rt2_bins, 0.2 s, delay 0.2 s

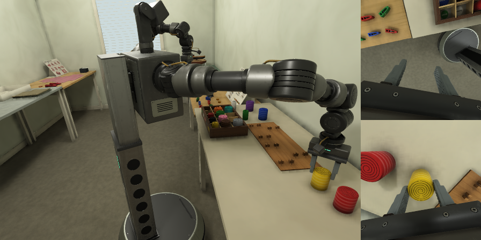R 463 -612 66, 0 0 -100, -37 93 0, 53. L 436 361 292, 0 0 -100, -75 -66 0, 62. Base. Camera -226 -941 571, 37 84 -41, 90 -43 -7

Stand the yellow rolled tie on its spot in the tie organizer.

0 131 151 155 128 128 128 142 128 128 128 128 128 128 112 128 128 128
